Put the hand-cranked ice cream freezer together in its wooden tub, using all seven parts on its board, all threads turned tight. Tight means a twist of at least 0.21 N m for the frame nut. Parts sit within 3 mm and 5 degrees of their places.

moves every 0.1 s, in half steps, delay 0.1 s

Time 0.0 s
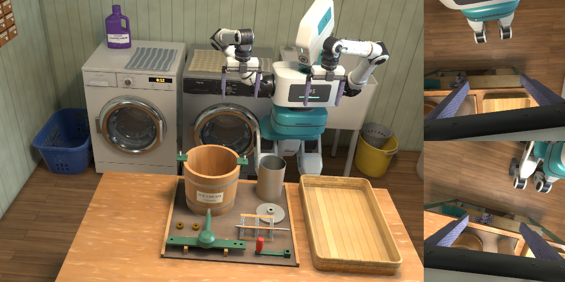C533 R538706651500600500600500506128e518666717 L627711648500600500600500506128e689663685

hold
R500496500 L500496500
R500488500e500488500 L500488500e500488500
R500478500e498476501 L500478500e500476500
R500470500e498466501 L500468500e502466499
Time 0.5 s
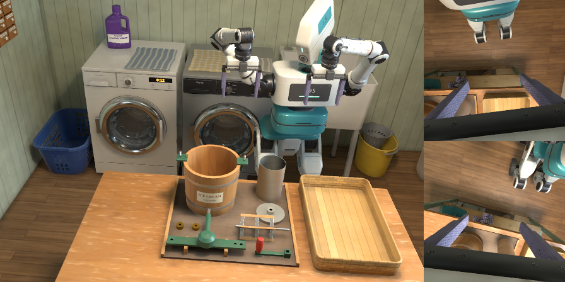C533 R538703651500600500600500506128e518663717 L627708648500600500600500506128e689661685

R500460500e500460500 L500460500e500460500
R500450500e503456498 L500452500e498458501
R500450500e503456498 L500450500e496458501
R500454500e502458499 L500452500e497458500
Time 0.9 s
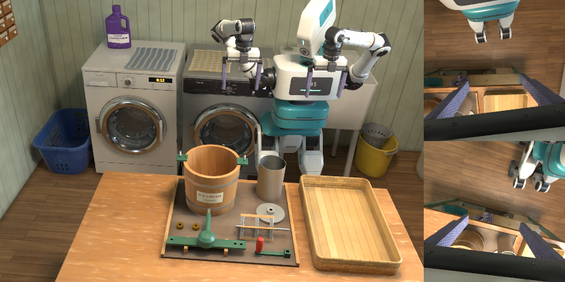C533 R538693651500600500600500506128e519654717 L627697648500600500600500506128e689652686

R500458500e500458500 L500458500e500458500
R500458500e500458500 L500460500e500458500
R500458500e500458500 L500460500e500458500
R500460500e500458500 L500458500e500458500
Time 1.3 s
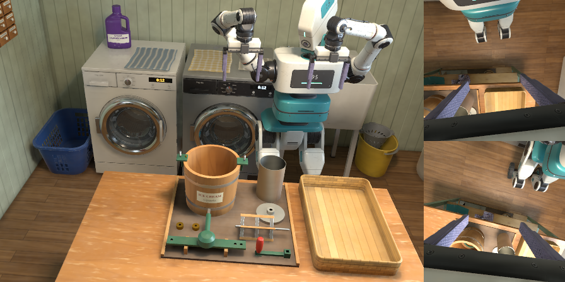C533 R538683651500600500600500506128e519644717 L627688648500600500600500506128e689642686

R500460500e500458500 L500458500e500458500
R500458500e500458500 L500458500e500458500
R500458500e500460500 L500460500e500458500
R500460500e500460500 L500462500e500460500
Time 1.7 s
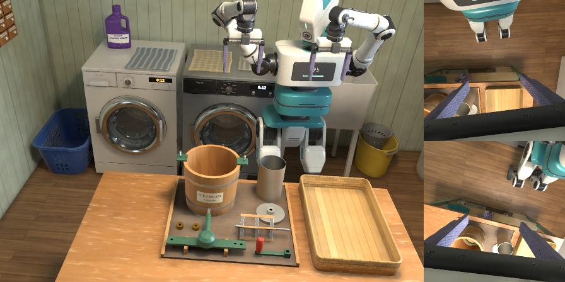C533 R538673651500600500600500506128e519635717 L627678648500600500600500506128e689633686

R500462500e500462500 L500462500e500460500
R500462500e500460500 L500460500e500462500
R500462500e500460500 L500460500e500462500
R500462500e500462500 L500462500e500462500
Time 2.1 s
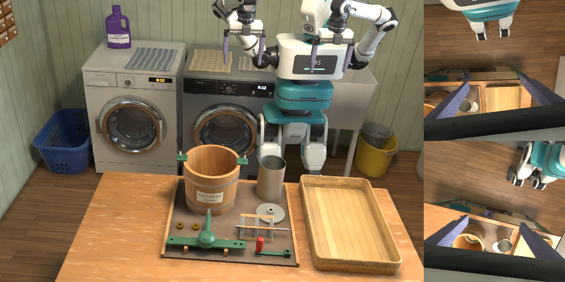C533 R538665651500600500600500506128e519626717 L627669648500600500600500506128e689624686

R500462500e500462500 L500464500e500462500
R500466500e498462501 L500466500e502462499
R500472500e494464502 L500472500e506462498
R500484500e494476502 L500484500e504472499
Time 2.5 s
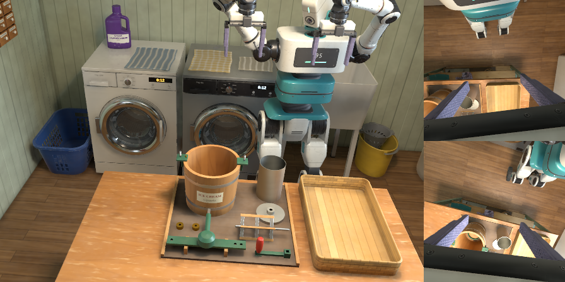C533 R538657651500600500600500506128e518618717 L627662648500600500600500506128e689615685

R500494500
hold
hold
L500496500
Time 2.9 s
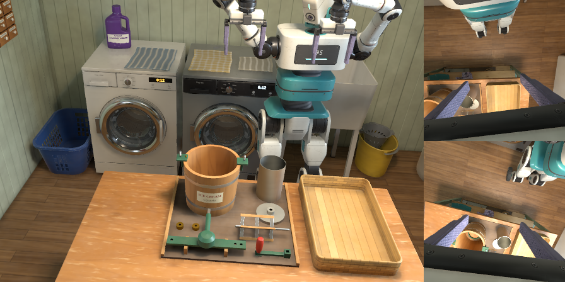C533 R538657651500600500600500506128e518617717 L627662648500600500600500506128e689614685

hold
B500500499
B500500494
B500500486
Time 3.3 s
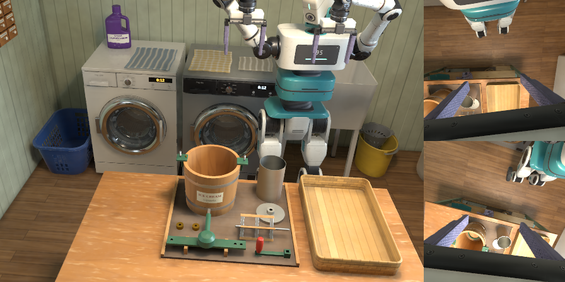C533 R538656651500600500600500505128e518617718 L627661648500600500600500505128e689614685

B500500477
R498500501 B500500467
R498500501 B500500458
L497500500 B500500451
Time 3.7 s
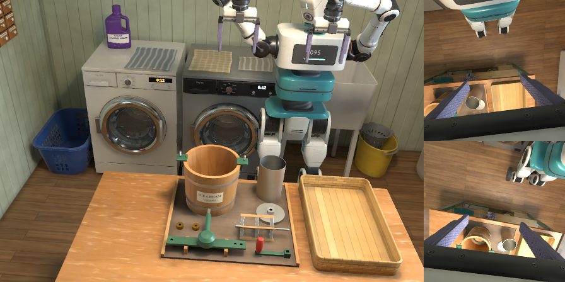C533 R529656660500600500600500495128e516617729 L618661649500600500600500495128e683614679

R499500501 B500500444
R499500501 B500500437
B500500432
B500500428
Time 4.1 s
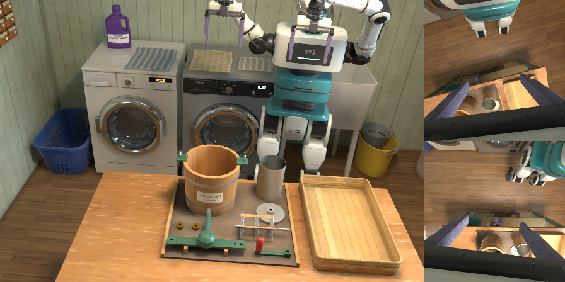C533 R515657681500600500597500476128e516617751 L600661652500600500597500476128e670614670

B500500425
B500500423
B500500422
B500500422
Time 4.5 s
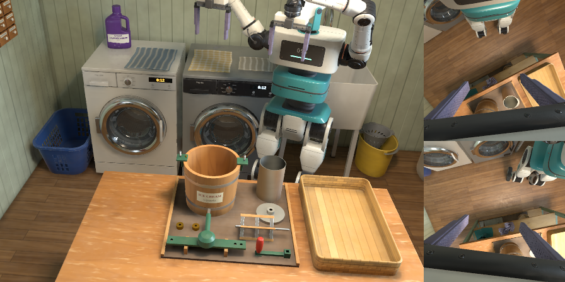C533 R504657709500600500589500454128e521617777 L579661661500600500589500454128e651614662

B500500423
B500500426
B500500430
B500500434
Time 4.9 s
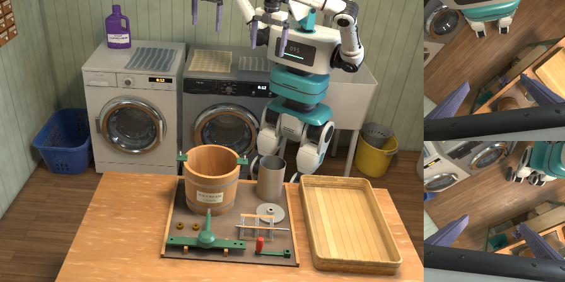C533 R500657739500600500575500434128e532617801 L562661675500600500575500434128e632614658

B500500440
B500500446
B500500454
B500500462
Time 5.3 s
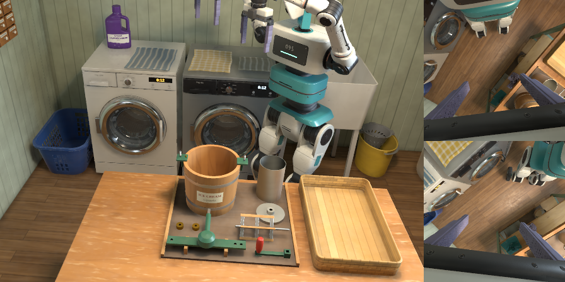C533 R501657760500600500563500422128e544617816 L552661687500600500563500422128e618614658

B500500471
B500500480
R500500498 L502500498 B500500489
R500500496 B502500496
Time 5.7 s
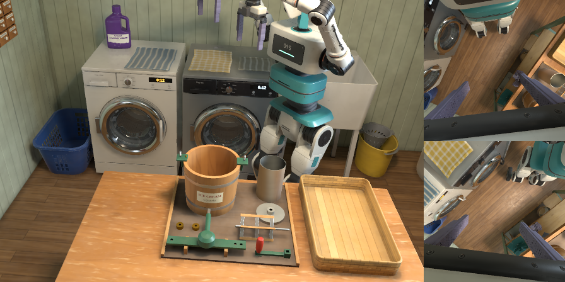C533 R503657769500600500558500418128e549617821 L548661692500600500558500418128e613614659

B509500500
B519500501
B530500500
B539500500
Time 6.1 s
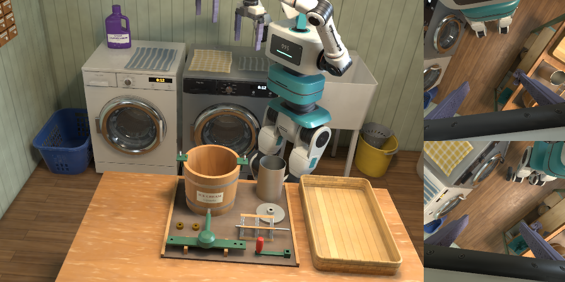C533 R497656764500600500558500418128e542617817 L542661688500600500558500418128e606614654

B547500500
B554500500
B560500500
B563500500
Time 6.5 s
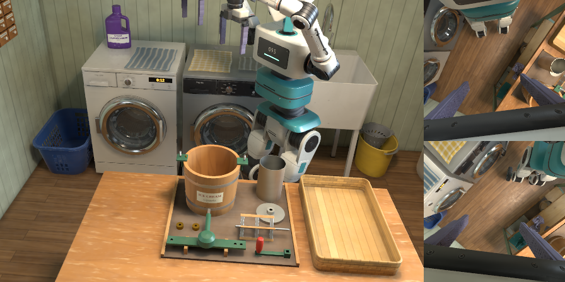C533 R477656750500600500558500418128e523617803 L523661674500600500558500418128e587614641

B564500500
B564500501
B563500501
B560500500
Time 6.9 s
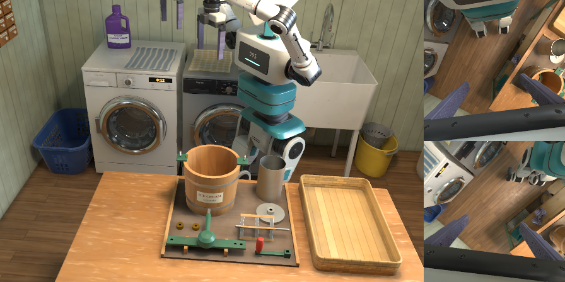C533 R454657733500600500558500419128e499617786 L499661657500600500558500419128e564614624

B555500500
B548500500
B540500500
B531500500
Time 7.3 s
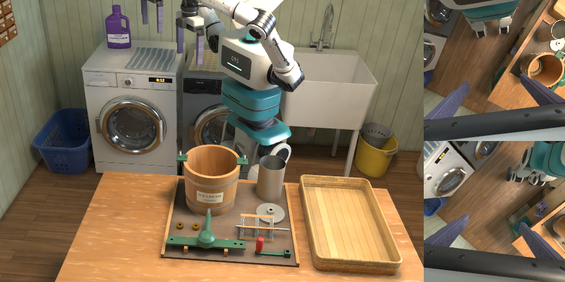C533 R435657720500600500558500418128e481617773 L481661644500600500558500418128e546614611

B521500500
B511500500
B504500504
B502500514
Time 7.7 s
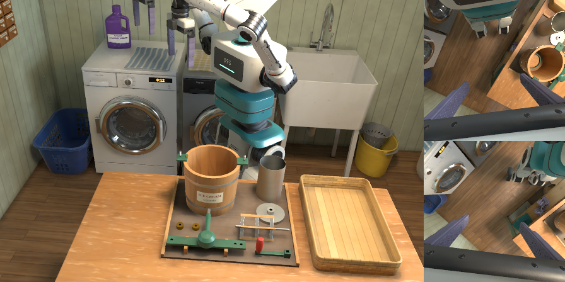C533 R430657716500600500558500419128e476617769 L476661640500600500558500419128e541614608

B505500528
L500500496 B509500542
R498500494 B513501554
L500500496 B514501563
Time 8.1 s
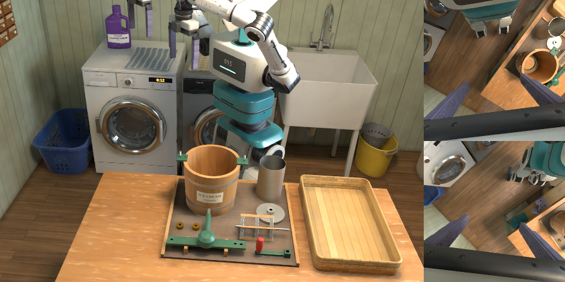C533 R425656699500600500568500426128e464617757 L480661629500600500568500426128e548614604

B515501568
B515501569
B515501568
B513501563
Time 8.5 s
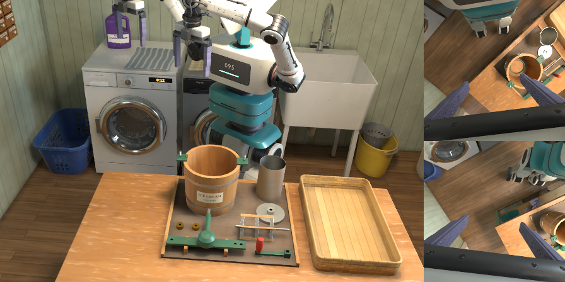C533 R422656666500600500582500443128e447616731 L490661609500600500582500443128e562614600

R500500500 B511500555
B509500544
B507500530
B504500516
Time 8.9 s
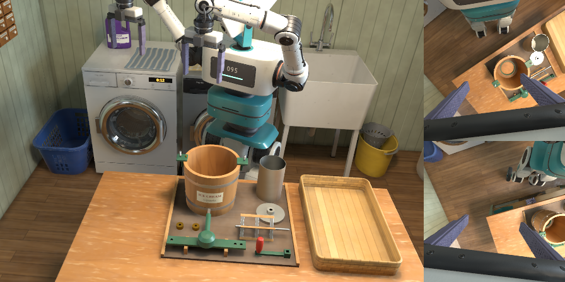C533 R423656645500600501589500455128e439616713 L499661598500600500589500455128e571614599

R499500504 L497500501
L498500504
hold
hold
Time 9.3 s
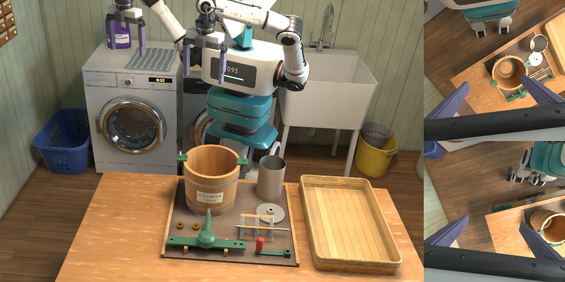C533 R423656644500600500589500455128e439617712 L499661598500600500589500455128e571614599

hold
hold
hold
E502501
E515505
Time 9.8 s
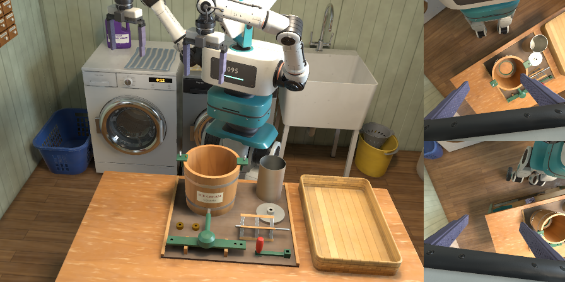C533 R423656644500600500589500455128e439617712 L499661598500600500589500455128e572614599

E541512
E574522
E604531
E628539
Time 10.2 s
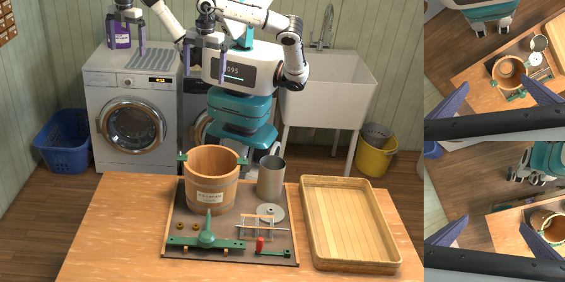C533 R423656644500600500589500455128e439617712 L499661598500600500589500455128e571614599

E642543
E645544
E636541
E617535
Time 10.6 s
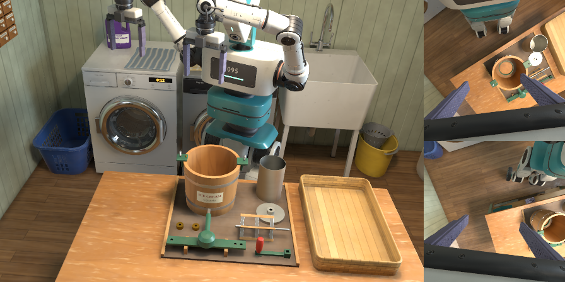C533 R423656644500600500589500455128e439617712 L499661598500600500589500455128e571614599

E588527
E553516
hold
hold
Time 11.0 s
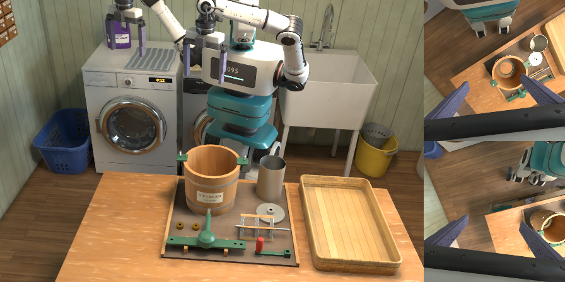C533 R423656644500600500589500455128e439617712 L499661598500600500589500455128e571614599

hold
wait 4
L498500498
L494502496498504502500
L488506492498508506500
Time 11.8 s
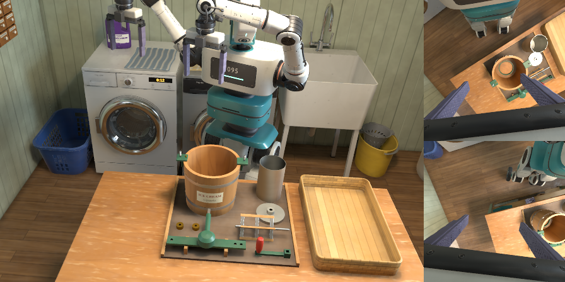C533 R423656644500600500589500455128e439617712 L499661598500600500589500455128e571614599

L482510486498512508500
L477512479494518510500
L471514475492522514500
L465514471490526516500
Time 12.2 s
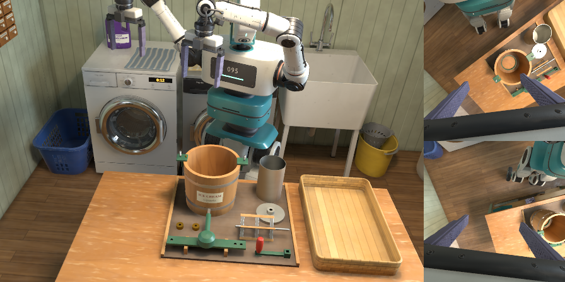C533 R423656644500600500589500455128e439617712 L494664594493600496583504445128e572616596

L457514465487532520500
L451514463485536522500
L447512461481540524500
L441508458475546525500
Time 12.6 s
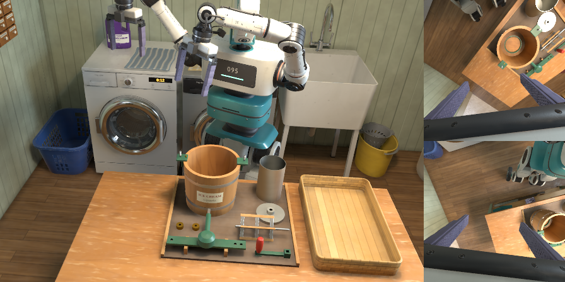C533 R423656644500600500589500455128e439617712 L484667586476597490565509425128e574620591

L435504460471550527500
L433498462467552527500
L431490462461554529500
L431482468455558533500
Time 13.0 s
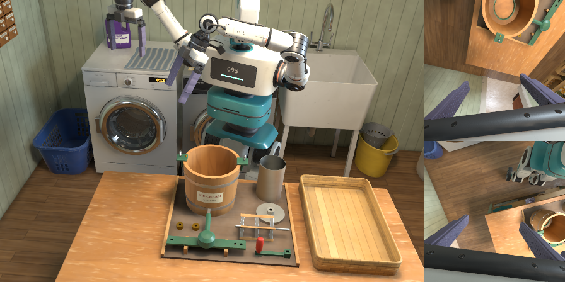C533 R423656644500600500589500455128e439617712 L470667577452586483530498405128e576626584

L433474474449560533500
L434464482443560535500
L438454492435560536500
L448444505429560538500
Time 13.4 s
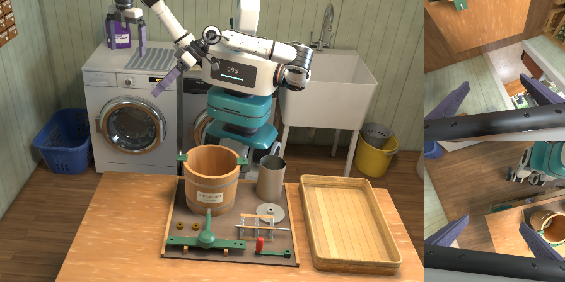C533 R423656644500600500589500455128e439617712 L455660572424562481490460409128e580635577

L460434517423558540500
L473422523413554544500
L493406524399546545500e538520485
L517400524391536543500e550496497
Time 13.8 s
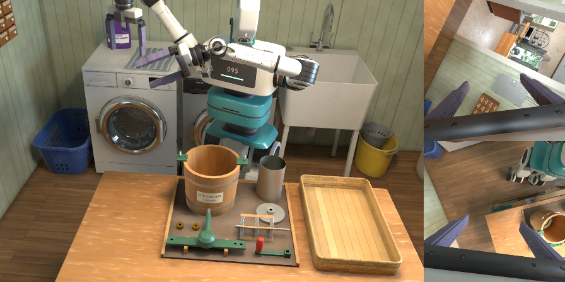C533 R423656644500600500589500455128e439617712 L447645576404525491481410460128e587642572

L537408535389530537500e556480507
L549428553387528531500e558474513
L556456569387530525500
L564488582389534519500
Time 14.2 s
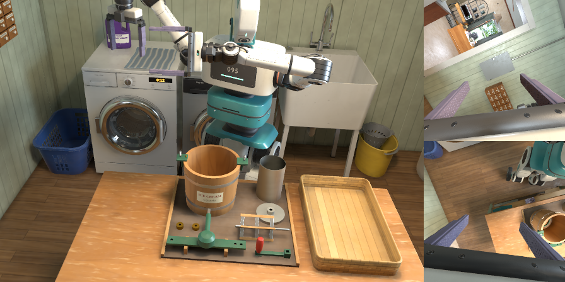C533 R423656644500600500589500455128e439617712 L456627586400496507507412547128e599637574

L572522586392538513500
L580552584396540507500
L588578574400542503500
L594600560402542499500
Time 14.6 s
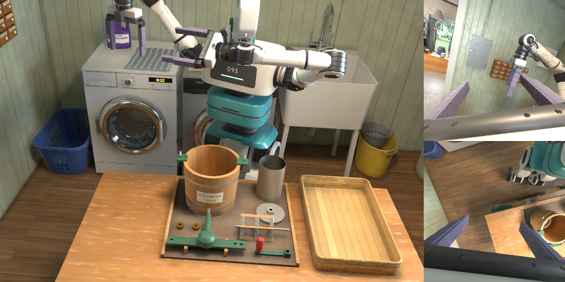C533 R423656644500600500589500455128e439617712 L473634605407505537534475590128e612633579

L601618545408544494500
L607626527414544488500e547490527
L612628507420544484500e545490529
L616626491424544480500e541496527
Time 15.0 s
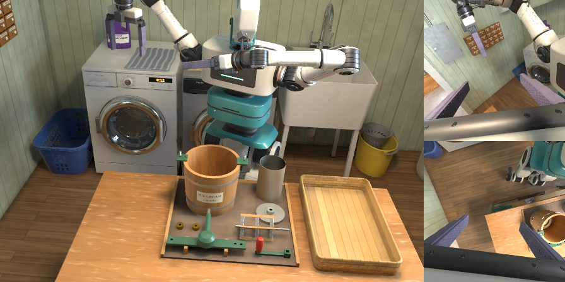C533 R423656644500600500589500455128e439616712 L496660613424541550563532571128e624632585

L621620475431542476500e537500523
L621608463439540474500e535502521
L619596455445538473500e531502521
L613584451449536471500e530504519
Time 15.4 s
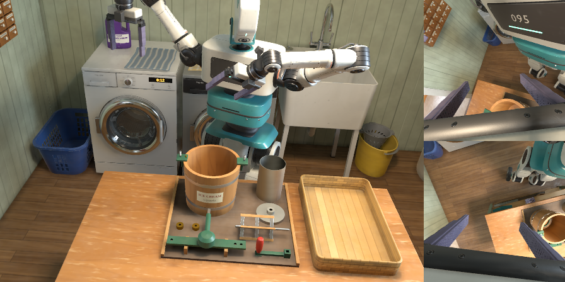C533 R423656644500600500589500455128e439616712 L523686607448575541586545526128e634634589

L609570449455532471500e526504519
L603556447461528473500e524504519
L595544448467524473500e520504515
L585534454471522473500e516504510
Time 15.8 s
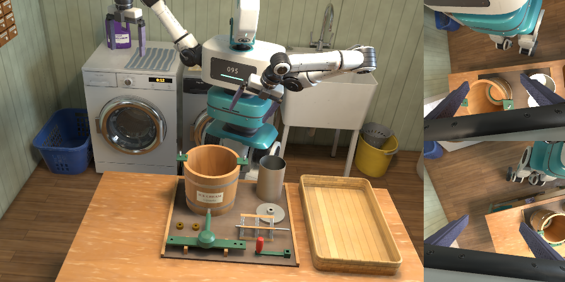C533 R423656644500600500589500455128e439616712 L547700596473594522595529491128e640636593

L575526458475518475500e514504510
L565518462479516479500e512504510
L553512467482512482500
L543510475486510486500
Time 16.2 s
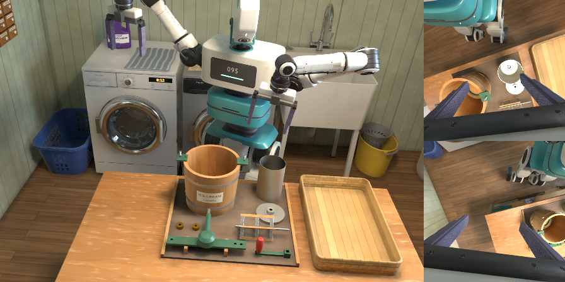C533 R423656644500600500589500455128e439617712 L564706587492599507596510474128e643638595

L533506481490508488500
L522504487492504492500
L512502494496502496500
L504500498
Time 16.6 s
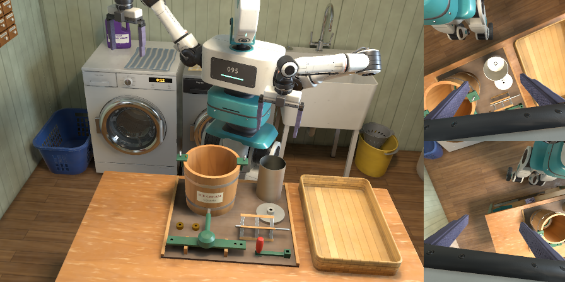C533 R423656644500600500589500455128e439617712 L570707583500600500595500468128e645639596

hold
hold
L498502500
L500520502
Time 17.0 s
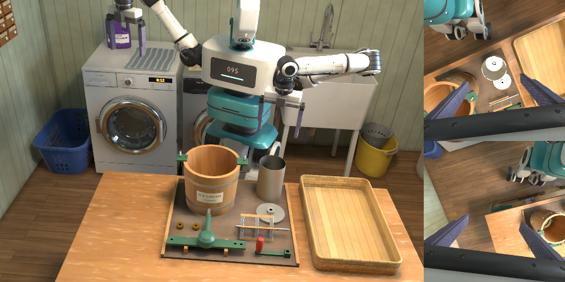C533 R423656644500600500589500455128e439617712 L570707583500600500595500468128e645639595

L500542502e502526482
L500562500e503544472
L500576498e503552470
L500580500e501550474
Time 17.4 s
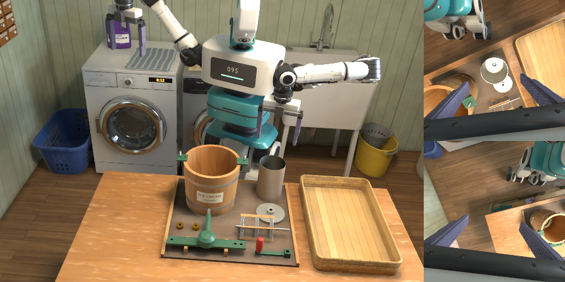C533 R423656644500600500589500455128e439616712 L570720583500600500595500468128e645647590

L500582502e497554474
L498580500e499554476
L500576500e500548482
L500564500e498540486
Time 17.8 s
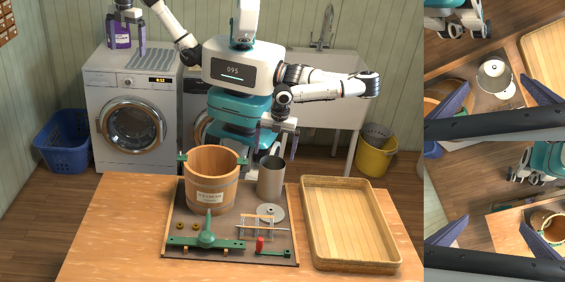C533 R423656644500600500589500455128e439617712 L570738583500600500595500468128e644658585

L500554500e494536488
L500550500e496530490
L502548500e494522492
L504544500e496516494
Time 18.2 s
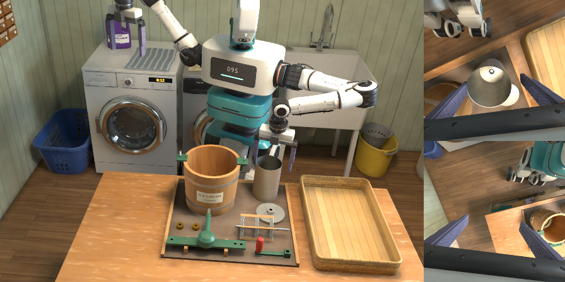C533 R423656644500600500589500455128e439616712 L570750583499600500595501468128e644665582

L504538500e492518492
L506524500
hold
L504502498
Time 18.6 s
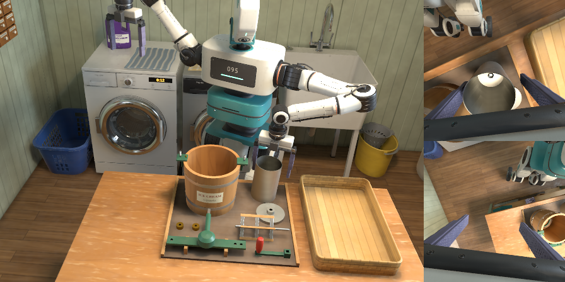C533 R423656644500600500589500455128e439616712 L570755583499600500595501468128e643668582

hold
hold
L492500494
L480500491
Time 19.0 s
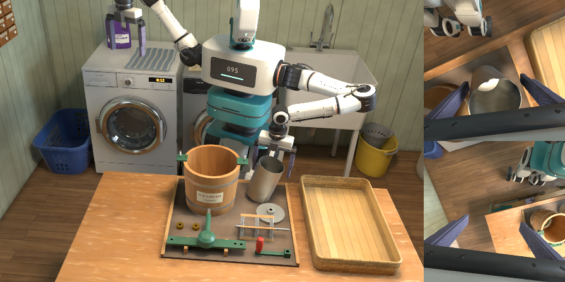C533 R423656644500600500589500455128e439616712 L569755583499600500595501468128e642667581

L476500489
L476498491
L486498496
hold
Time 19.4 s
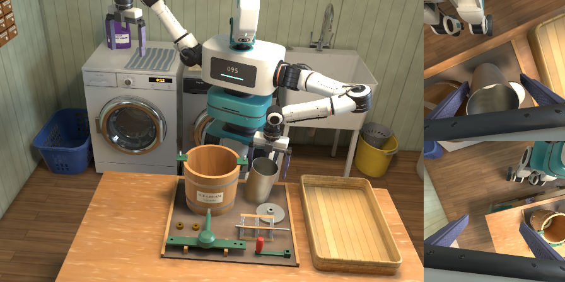C533 R423656644500600500589500455128e439616712 L565755581500600500595500468128e637666577

hold
L498500500
L492500498500506498500
L486500496500512498500
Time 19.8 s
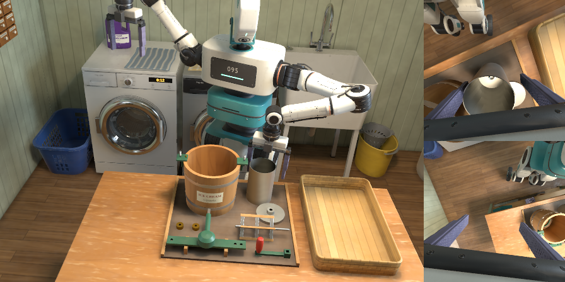C533 R423656644500600500589500455128e439616712 L564755581501600500594500466128e635665576

L482500496500516500500
L480500495500518500500
L478500495500518500500
L478500495500518502500
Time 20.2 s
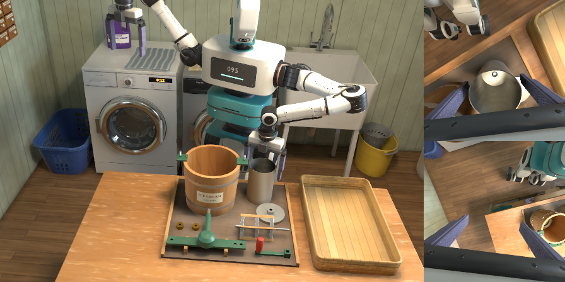C533 R423656644500600500589500455128e439616712 L560755580501600500589499454128e630664573

L482498496500518502500
L484498496500514500500
L490500498500508500500
hold
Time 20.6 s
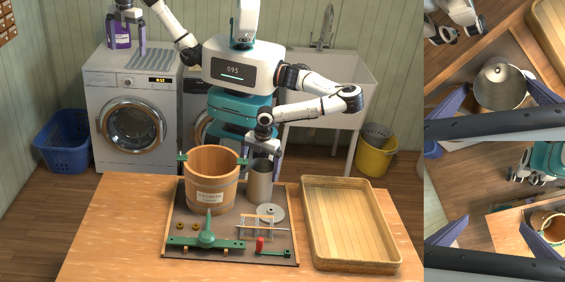C533 R423656644500600500589500455128e439616712 L556755579501600500584500445128e627664572

hold
L506500498
L512500494
L514500492
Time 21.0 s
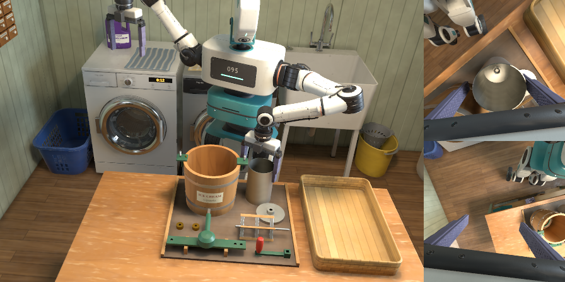C533 R423656644500600500589500455128e439616712 L557755578500600500584500445128e629664573

L512500492
hold
hold
hold
